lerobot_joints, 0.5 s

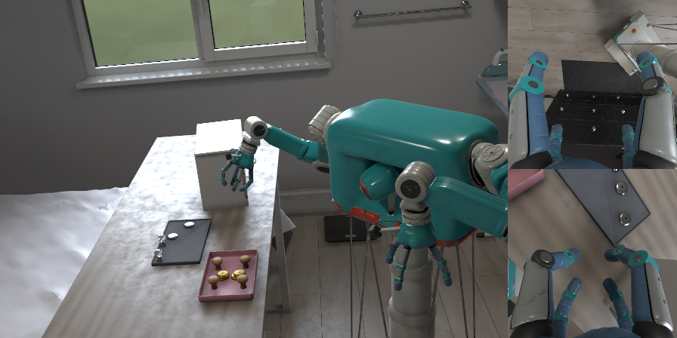R joints -36 29 65 133 63 -97 105, 160 -608 152, 45 -18 -87, -60 -78 -15, 46, tips 0 -30 123, 29 0 123, 0 30 123, -30 0 123. L joints 67 65 -41 125 -80 109 -16, 372 254 274, -1 2 -100, 0 -100 -2, 126, tips 0 73 123, 73 0 123, 0 -73 123, -73 0 123. Torso joints 519. Base. Camera 1358 888 1065, -60 -69 -41, -72 69 -11
{"right_j1.pos": -35.5, "right_j2.pos": 28.7, "right_j3.pos": 65.2, "right_j4.pos": 132.7, "right_j5.pos": 62.7, "right_j6.pos": -96.8, "right_j7.pos": 104.5, "right_grip.pos": 37, "right_thumb_x.pos": 0.0, "right_thumb_y.pos": -29.6, "right_thumb_z.pos": 123.4, "right_index_x.pos": 29.2, "right_index_y.pos": 0.0, "right_index_z.pos": 122.9, "right_middle_x.pos": 0.0, "right_middle_y.pos": 29.9, "right_middle_z.pos": 122.7, "right_ring_x.pos": -29.7, "right_ring_y.pos": 0.0, "right_ring_z.pos": 123.0, "left_j1.pos": 67.4, "left_j2.pos": 64.6, "left_j3.pos": -41.0, "left_j4.pos": 124.8, "left_j5.pos": -80.4, "left_j6.pos": 108.9, "left_j7.pos": -15.6, "left_grip.pos": 100, "left_thumb_x.pos": 0.0, "left_thumb_y.pos": 72.7, "left_thumb_z.pos": 123.1, "left_index_x.pos": 72.8, "left_index_y.pos": 0.0, "left_index_z.pos": 123.1, "left_middle_x.pos": 0.0, "left_middle_y.pos": -72.8, "left_middle_z.pos": 123.1, "left_ring_x.pos": -72.8, "left_ring_y.pos": 0.0, "left_ring_z.pos": 123.1, "t1.pos": 519.5, "forward.pos": 0.0, "left.pos": 0.0, "turn_left.pos": 0.0}

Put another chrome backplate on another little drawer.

{"right_j1.pos": -35.4, "right_j2.pos": 28.8, "right_j3.pos": 65.0, "right_j4.pos": 132.8, "right_j5.pos": 62.6, "right_j6.pos": -96.8, "right_j7.pos": 104.8, "right_grip.pos": 37, "right_thumb_x.pos": 0.0, "right_thumb_y.pos": -29.6, "right_thumb_z.pos": 123.4, "right_index_x.pos": 29.3, "right_index_y.pos": 0.0, "right_index_z.pos": 122.8, "right_middle_x.pos": 0.0, "right_middle_y.pos": 30.0, "right_middle_z.pos": 122.7, "right_ring_x.pos": -29.2, "right_ring_y.pos": 0.0, "right_ring_z.pos": 123.0, "left_j1.pos": 67.3, "left_j2.pos": 64.9, "left_j3.pos": -40.9, "left_j4.pos": 125.1, "left_j5.pos": -80.3, "left_j6.pos": 108.9, "left_j7.pos": -15.6, "left_grip.pos": 100, "left_thumb_x.pos": 0.0, "left_thumb_y.pos": 72.7, "left_thumb_z.pos": 123.1, "left_index_x.pos": 72.8, "left_index_y.pos": 0.0, "left_index_z.pos": 123.1, "left_middle_x.pos": 0.0, "left_middle_y.pos": -72.8, "left_middle_z.pos": 123.1, "left_ring_x.pos": -72.8, "left_ring_y.pos": 0.0, "left_ring_z.pos": 123.1, "t1.pos": 519.5, "forward.pos": 18.8, "left.pos": -10.0, "turn_left.pos": 10.9}
